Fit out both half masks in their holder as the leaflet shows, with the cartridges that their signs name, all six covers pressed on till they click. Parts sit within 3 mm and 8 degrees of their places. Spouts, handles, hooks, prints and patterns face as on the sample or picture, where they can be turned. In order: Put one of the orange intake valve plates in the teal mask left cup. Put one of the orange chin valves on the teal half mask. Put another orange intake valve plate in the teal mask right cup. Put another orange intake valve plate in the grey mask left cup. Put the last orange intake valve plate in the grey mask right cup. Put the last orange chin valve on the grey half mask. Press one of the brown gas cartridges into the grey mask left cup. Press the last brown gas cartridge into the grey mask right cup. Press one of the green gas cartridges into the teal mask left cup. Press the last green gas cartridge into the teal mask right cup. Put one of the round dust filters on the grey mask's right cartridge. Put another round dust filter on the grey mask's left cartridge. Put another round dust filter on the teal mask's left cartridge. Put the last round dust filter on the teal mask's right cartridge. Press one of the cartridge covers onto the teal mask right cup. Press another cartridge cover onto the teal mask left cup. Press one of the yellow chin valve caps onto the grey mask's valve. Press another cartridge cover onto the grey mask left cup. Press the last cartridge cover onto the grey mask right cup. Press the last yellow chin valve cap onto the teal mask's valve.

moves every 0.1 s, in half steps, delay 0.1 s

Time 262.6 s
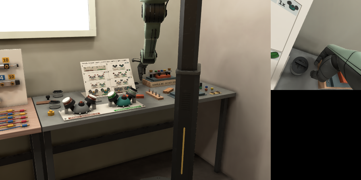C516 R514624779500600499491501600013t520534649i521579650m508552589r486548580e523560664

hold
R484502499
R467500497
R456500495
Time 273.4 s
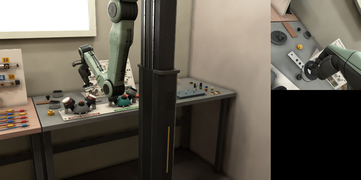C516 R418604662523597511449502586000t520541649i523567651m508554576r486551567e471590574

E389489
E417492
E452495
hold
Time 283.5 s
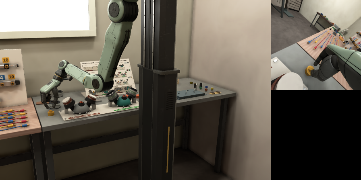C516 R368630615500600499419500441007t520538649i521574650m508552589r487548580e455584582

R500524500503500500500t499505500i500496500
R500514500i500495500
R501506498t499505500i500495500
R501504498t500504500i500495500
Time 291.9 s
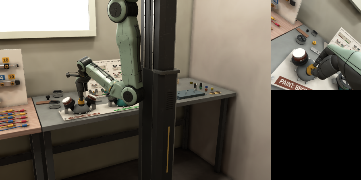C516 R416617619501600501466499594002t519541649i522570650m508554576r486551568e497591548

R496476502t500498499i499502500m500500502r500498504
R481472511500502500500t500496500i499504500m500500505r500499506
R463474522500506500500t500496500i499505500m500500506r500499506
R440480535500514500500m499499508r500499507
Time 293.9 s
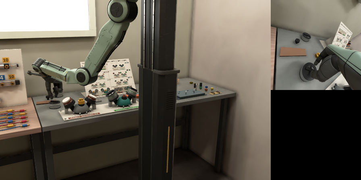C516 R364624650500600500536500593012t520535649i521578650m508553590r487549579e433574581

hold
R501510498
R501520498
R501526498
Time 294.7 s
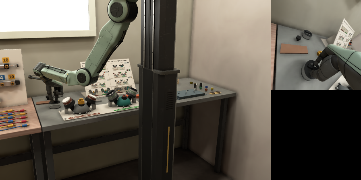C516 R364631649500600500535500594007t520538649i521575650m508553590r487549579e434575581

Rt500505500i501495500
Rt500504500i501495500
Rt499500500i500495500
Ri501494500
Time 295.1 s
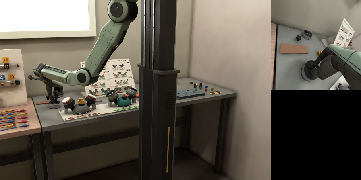C516 R364631650500600501536500593001t520541649i522571651m508553590r487549579e434575581

R500502500i501493500
R500498500t501506499i501497499
R500492500t501511497i500494497m500500497r500500498
R500480500t502513496i501493496m500499496r500500496
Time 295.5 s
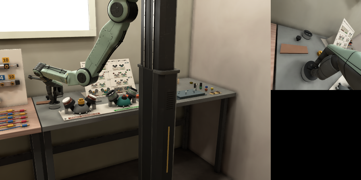C516 R364631650500600500535500594001t519540649i522566651m508553590r487549579e434575581

R500468500t501514496i501491496
R500464500t501512497i502488496m500500496r500500497
R501470498t501511498m500500496r500500497
R500484500
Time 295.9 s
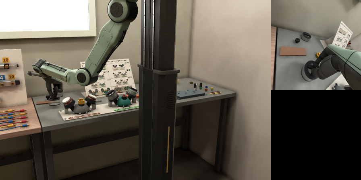C516 R364624649500600500535500594000t519543649i521569651m508552584r487549575e434575581

R500496500m500500496r500501497
hold
Rm500500496r500501497
R500498500
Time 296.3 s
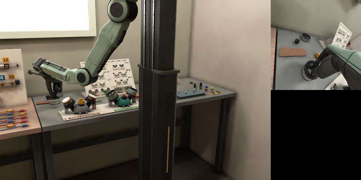C516 R364623650500600500535500594000t519543649i521569651m508552580r487550571e434575581

R501486498m500501497r500501497
R502474497500498500500
R503458490501492496500
R506444482503486490500m500501499r500501499
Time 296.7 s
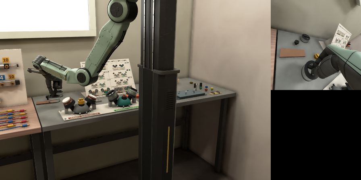C516 R364619649500600500534500594000t519543649i521569651m508553577r487551568e434575581

R511444473507480485500
R516452467507476480500
R518464456507472478500
R522474451505472476500
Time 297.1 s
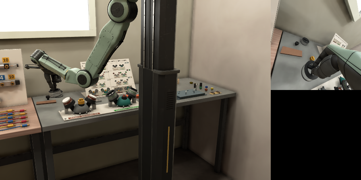C516 R367607643512599506518492598000t519543649i521569651m508554576r486551567e435576577

R525482448504472475500
R524488445504474475500
R524494445501474476500
R524496445499474474500
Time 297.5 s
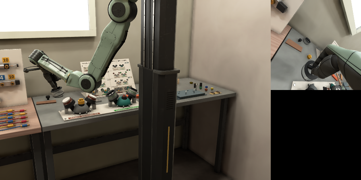C516 R373603631528595514494487599000t519543649i521569651m508554576r486551567e440581570

R527498445499474474500
R528500443498476476500
R531502443497482480500
R531504446498488486500
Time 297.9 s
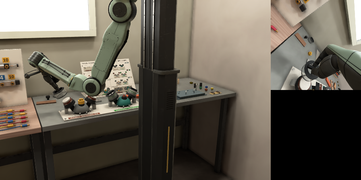C516 R380603619541589520473491596000t519543649i521569651m508554576r486551567e446584564

R527510465498494493500
R521516486500498497500
R510512497
hold
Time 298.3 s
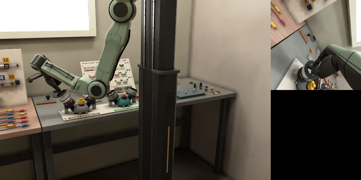C516 R386605613545587522468492594000t519543649i521569651m508554576r486551567e452587561

hold
hold
R504504501
R508512503
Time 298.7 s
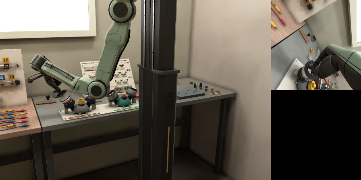C516 R386605613545587522468492595000t519543649i521569651m508554576r486551567e453587561

R511520506
R512524507
R514524505
R512520504
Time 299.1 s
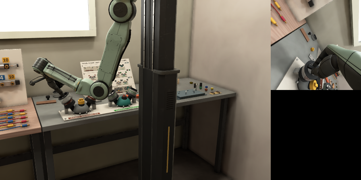C516 R388610614545587522468492595000t519543649i521569651m508554576r486551567e456588561

R509518504
R509516504
R508514503
R508512503
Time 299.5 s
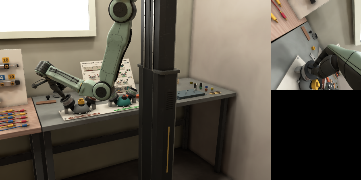C516 R390614615545587522468492595000t519543649i521569651m508554576r486551567e459589560

R508514503
R508516503
R509522504
R514526505
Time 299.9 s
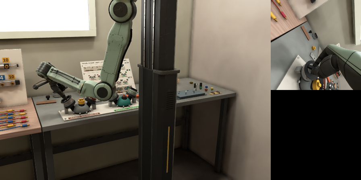C516 R391615615544587523468491594000t519543649i521568651m508554576r486551567e460589560

R514528505497500498500
R515530507
hold
R512528504
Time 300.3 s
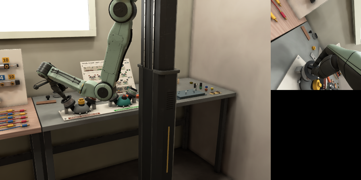C516 R391615615543587522468491594000t519543649i521568651m508554576r486551567e461589560

R509522504
R506514502
R503508500
R500502500
R500502500
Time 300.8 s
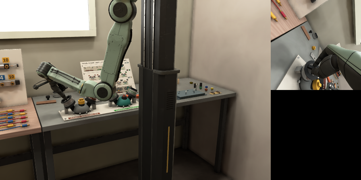C516 R391615615544587522468492595000t519543649i521568651m508554576r486551567e460589560

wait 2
R500500500t500506498i501494498
R498500499t500499500i500499500
Ri500501500
Rt500499500
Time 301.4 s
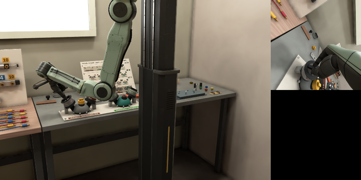C516 R391615615545587522468493595000t519542649i521569651m508554576r486551567e460589560

Rt500499500i500501500
R498496499t500499500i500501500
R494488495t500496500i499505499m500500501r500500501
R488480493t501494500i499507499m500501504r500498505
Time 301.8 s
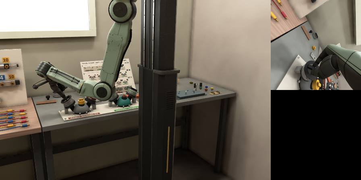C516 R391615615545587522468493595003t519540650i521571651m508554576r486551567e460589560

R477480490498498503500t501495499m500498508r500499506
R465486486494494505500m500496507r500499506
R457496484488490509500i500501500m500499507r500499506
R454504485485484513500m500500506r500499505
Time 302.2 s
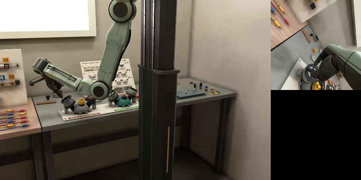C516 R384611612541589520465495594010t520535649i520577650m508551584r487550574e456588561

R454516485484482518500t500501500i500499500m500501504r500499504
R457524484483482519500m500500503
R464530488485484516500
R470532490490488513500r500500501
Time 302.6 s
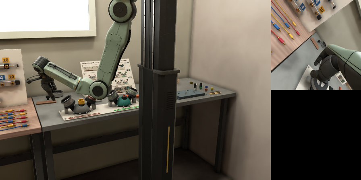C516 R373615609528595513454502589010t520536649i521577650m508552589r487549579e455587561

R476522492494492508500
R482510494
hold
R498500499
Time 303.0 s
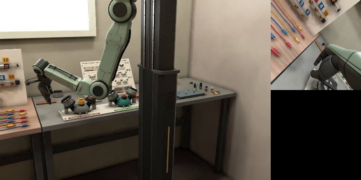C516 R368619607523597511449503586010t520536649i521577650m508552590r487549580e455587562

hold
hold
B501500498
B503500492
B505500483
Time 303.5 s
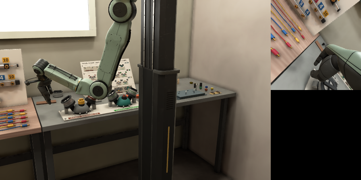C516 R368619607523597511450503586010t520536649i521577650m508552590r487549580e455587562

B508500473
B511500465
R499500502 B514499458
B516499451
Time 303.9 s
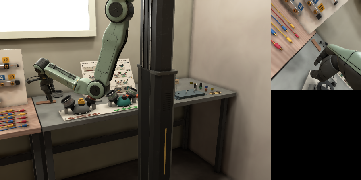C516 R369619617524597509457503590010t520536649i521577650m508552590r487549580e452587564

R502500501500502500500 B517499447
R502500501 B519499443
B520499439
B521499437
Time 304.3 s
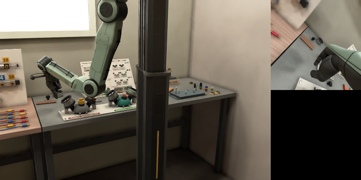C516 R373619637525597504474502597010t520536649i521577650m508552590r487549580e445587570

B521499436
B520499437
B520499438
B519499442
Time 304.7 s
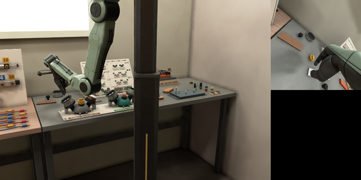C516 R381619658525597499494503600010t520536649i521577650m508552590r487549580e438587578

B517499446
B515499452
B514499459
B512499466
